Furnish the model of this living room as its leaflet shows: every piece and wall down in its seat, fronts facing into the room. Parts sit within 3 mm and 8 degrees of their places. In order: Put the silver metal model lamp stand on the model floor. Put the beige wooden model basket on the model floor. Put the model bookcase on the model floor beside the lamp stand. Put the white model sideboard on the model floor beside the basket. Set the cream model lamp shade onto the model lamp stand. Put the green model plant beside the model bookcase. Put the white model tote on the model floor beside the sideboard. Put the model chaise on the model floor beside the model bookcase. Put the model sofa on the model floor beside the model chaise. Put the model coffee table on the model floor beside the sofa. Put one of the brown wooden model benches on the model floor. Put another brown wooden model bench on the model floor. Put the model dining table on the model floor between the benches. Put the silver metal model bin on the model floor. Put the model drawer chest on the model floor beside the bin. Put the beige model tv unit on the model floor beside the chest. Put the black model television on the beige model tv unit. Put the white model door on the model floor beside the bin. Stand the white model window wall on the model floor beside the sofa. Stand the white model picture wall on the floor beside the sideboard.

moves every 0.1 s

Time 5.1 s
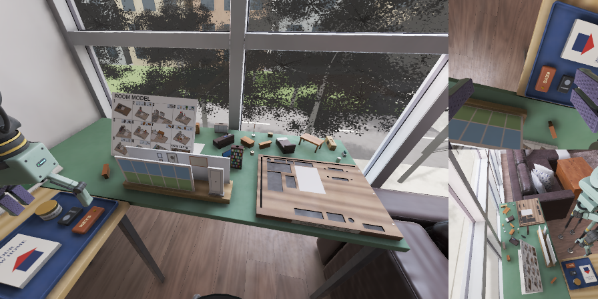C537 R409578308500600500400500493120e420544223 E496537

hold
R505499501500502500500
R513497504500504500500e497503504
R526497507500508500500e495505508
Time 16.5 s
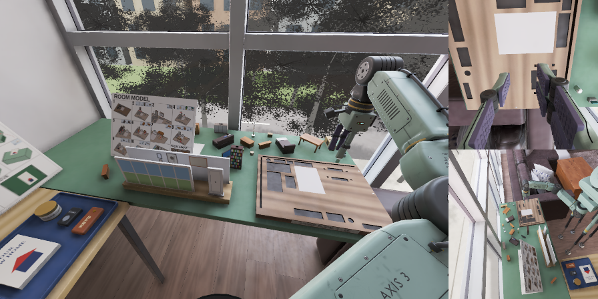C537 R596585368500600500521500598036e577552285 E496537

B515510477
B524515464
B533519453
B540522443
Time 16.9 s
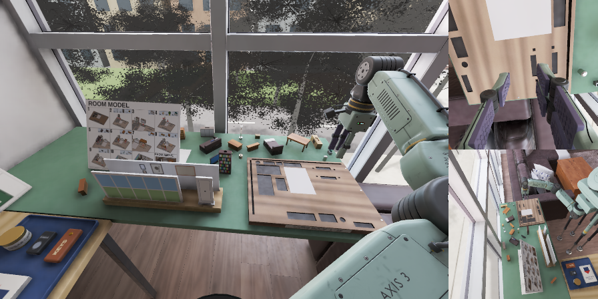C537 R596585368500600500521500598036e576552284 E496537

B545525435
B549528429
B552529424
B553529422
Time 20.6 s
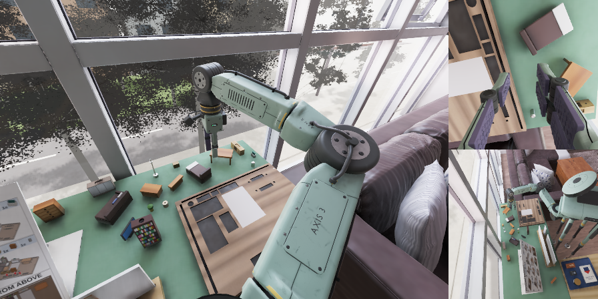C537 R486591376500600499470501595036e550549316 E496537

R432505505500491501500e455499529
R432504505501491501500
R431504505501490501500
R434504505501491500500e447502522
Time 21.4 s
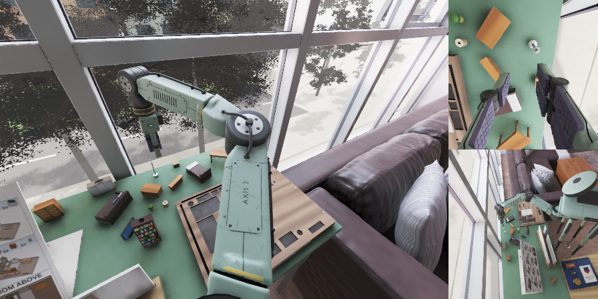C537 R434594379500600499448501585036e510551334 E496537

R470507503500496500500
R483509502501498501500
R493510501501499501500
R499507500
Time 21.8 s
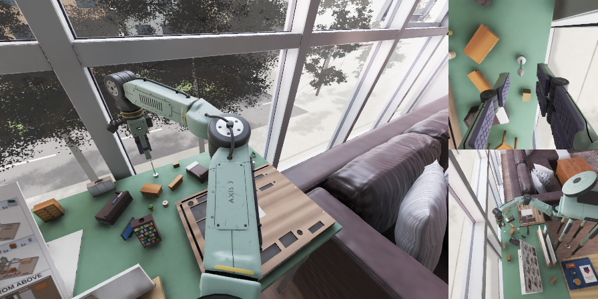C537 R425598380500600500444500583036e502554335 E496537

hold
hold
hold
R503504500e504498499
R505511500
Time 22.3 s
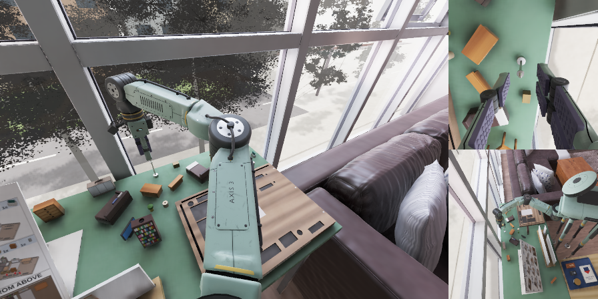C537 R426599380500600500444500583036e503554335 E496537

R505519499
R502525499
R501530500
R500533500
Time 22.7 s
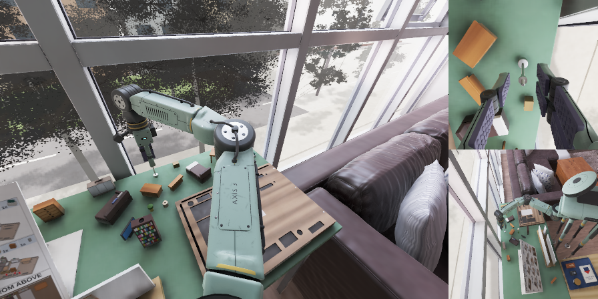C537 R427608380500600500444500583036e506558336 E496537

R500533500e503513503
R500529500
R500524500
R500520500
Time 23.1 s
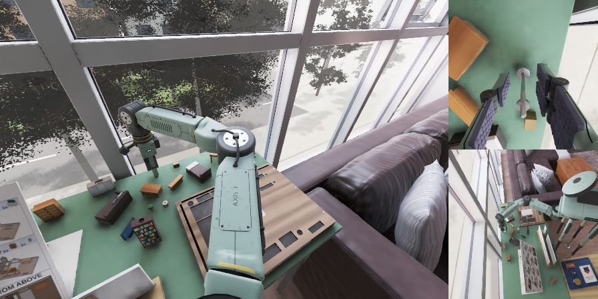C537 R427621380500600500444500583036e507564337 E496537

R500514500
R500509500
R500505500
hold
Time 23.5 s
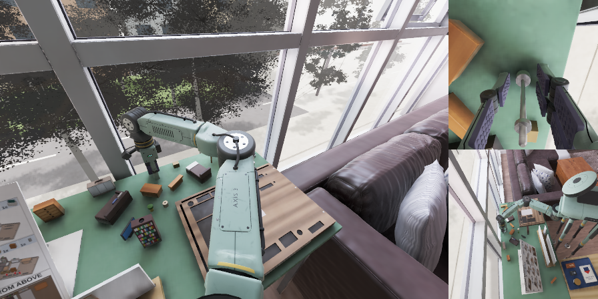C537 R427625380500600500444500583036e507566338 E496537

hold
R500499500500500500464
hold
hold
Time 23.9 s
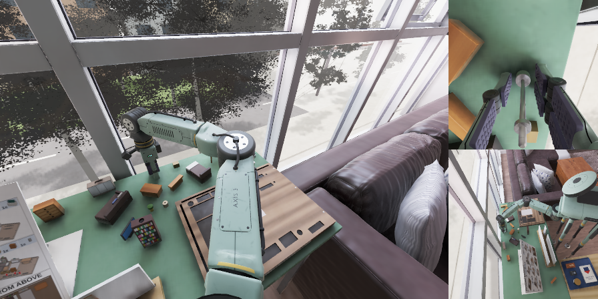C537 R427625380500600500444500583028e507566338 E496537

hold
hold
hold
hold
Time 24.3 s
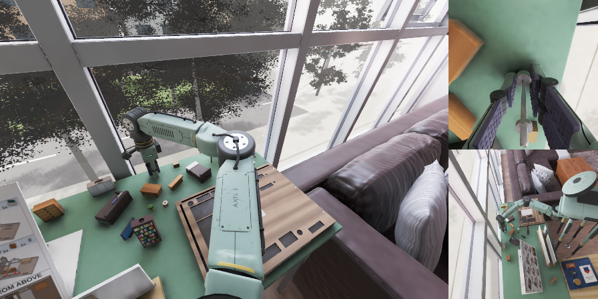C537 R427625380500600500444500583018e507566338 E496537

hold
hold
hold
R500492500
R502482499
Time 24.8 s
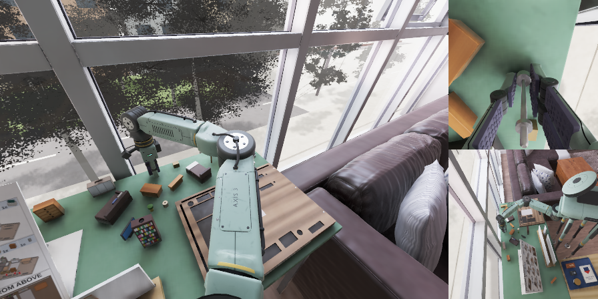C537 R427623380500600500444500583018e507566338 E496537

R508473493500499500500e509483496
R517471486500498500500
R530477475500495500500
R542486464499493500500
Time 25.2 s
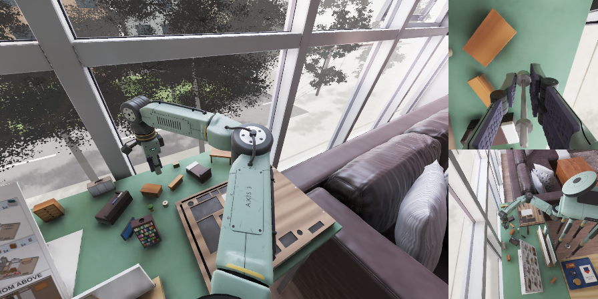C537 R436613372499600501440499580018e516559335 E496537

R549493458499491499500e557493482
R550495457499489499500e556494478
R549498458499489499500e553498476
R544501462498491499500e546502476
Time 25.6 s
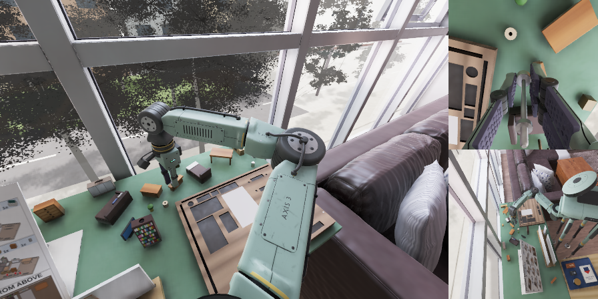C537 R456611355499600501430499571018e539558327 E496537

R539502466498493499500
R535502470499494499500
R527505477499496500500
R518510484499497500500
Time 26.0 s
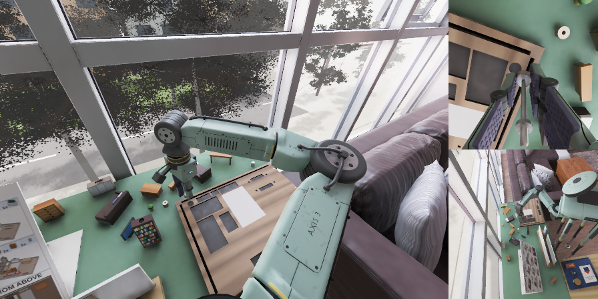C537 R469613344500600501425499566018e554559317 E496537

R509513492
R504512497
R501509500
hold
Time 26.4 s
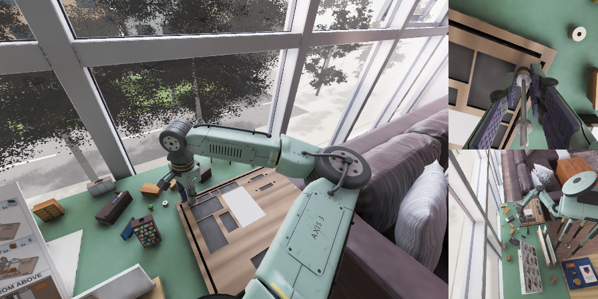C537 R471617343500600500424500565018e557562316 E496537

R500501500
hold
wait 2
R499503500
R499505500
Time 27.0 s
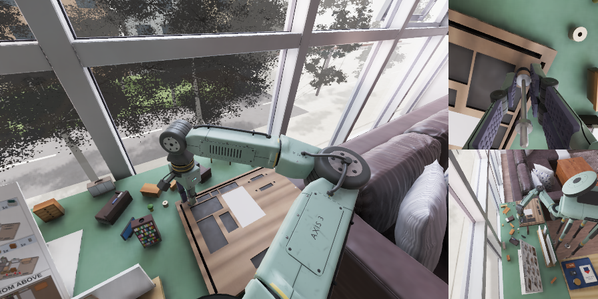C537 R470618343500600500424500565018e557562316 E496537

R499505499
R500503500
R500503500
R500504500
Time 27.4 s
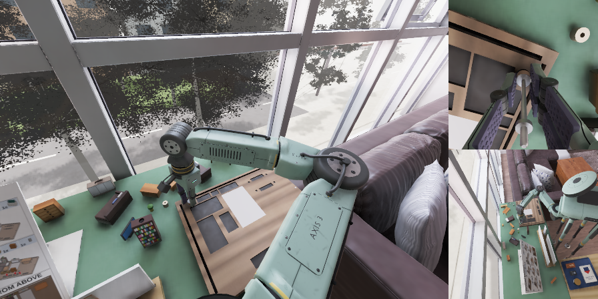C537 R470619343500600500424500565018e557563316 E496537

R500505500
R500504500e501498499
hold
R500501500
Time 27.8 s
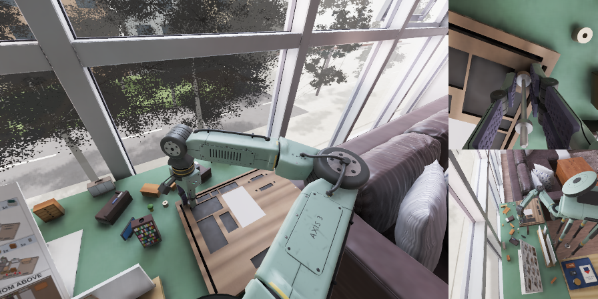C537 R470621343500600500424500565018e557563316 E496537

hold
hold
R500500500500500500510
R500500500500500500507
hold
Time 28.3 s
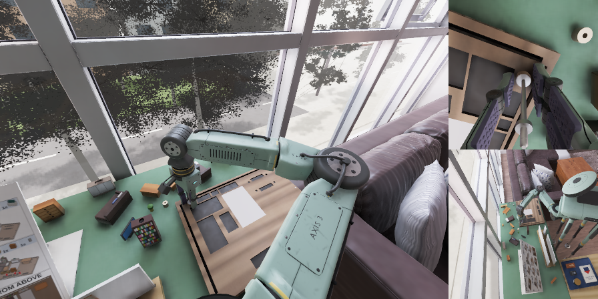C537 R470621343500600500424500565025e557563316 E496537

hold
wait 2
R500491500
R500480500
R500468500
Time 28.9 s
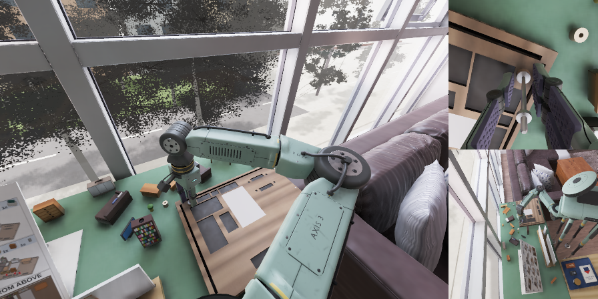C537 R470617342500600500424500565025e557562316 E496537

R500459500
R499449502500499500500e494475497
R498446508500496499517e489474500
R493463524501486499500e482486509
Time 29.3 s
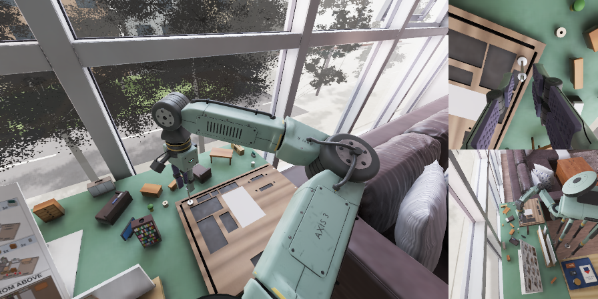C537 R470598344500600501422500563026e554553315 E496537

R488486541502476498500e476501519
R484502551503470498500e471509524
R481507550504469498500e471511523
R479511549504469499500e471512521
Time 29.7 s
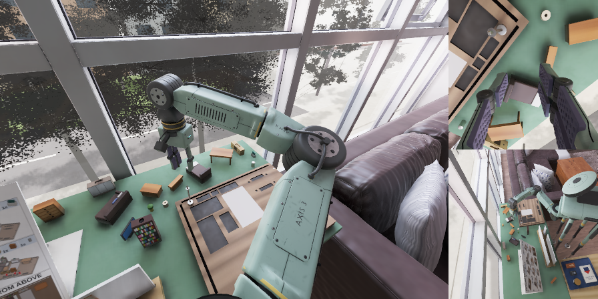C537 R464594362501600504405500530042e543554323 E496537

R477513547504469499500e471512519
R476516546505469500500e471513518
R474514545505469500500e471513516
R474512544505471501500e471511514
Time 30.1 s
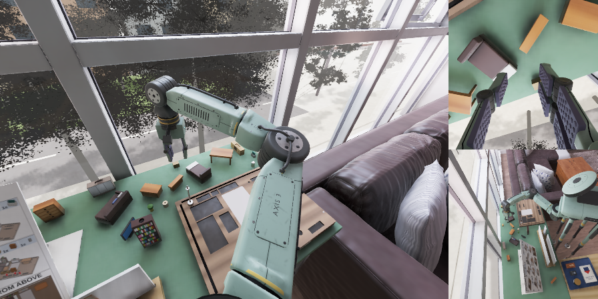C537 R454600381499600508401500487042e531560331 E496537

R476510540505473501500e472510512
R481518532504479501500e479511509
R486527523503485501500
R492531514502491500500
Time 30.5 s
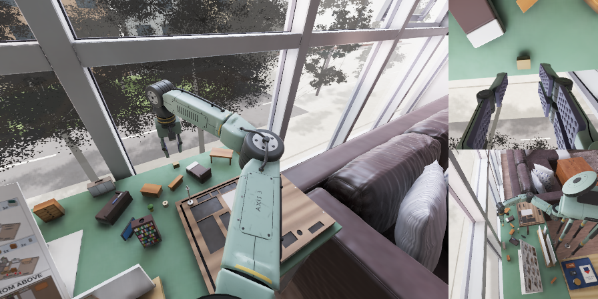C537 R446606394494599511410499457042e521564335 E496537

R496528506
R498521502
R500516500501499501500
R501509500
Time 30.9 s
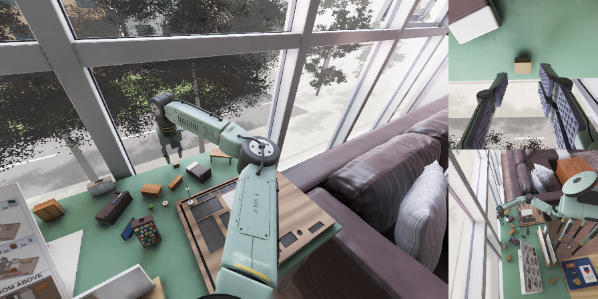C537 R445616395494599512411500454042e521570336 E496537

R500503500500500500500
hold
R500500500
hold
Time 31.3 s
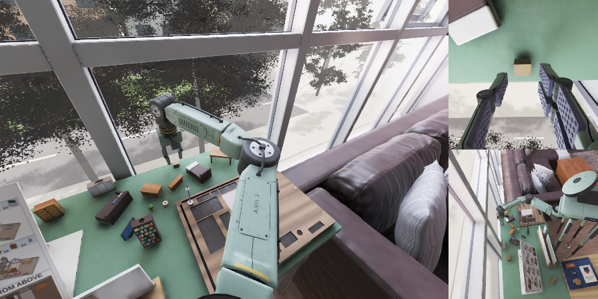C537 R445616395494599512411500454042e521570336 E496537

hold
R500506500500499500500
R501511499500498500500
R501515500500498500500e504505499
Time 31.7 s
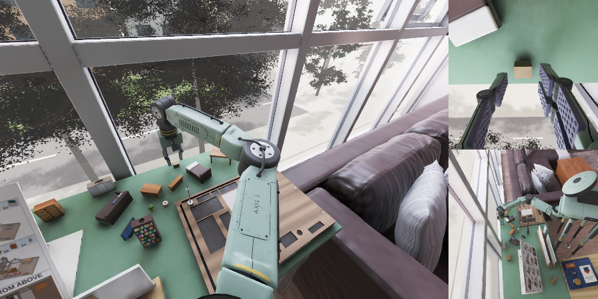C537 R445619395493599512412500452042e522571336 E496537

R501516500
R500513500500499500500
R500510500
hold
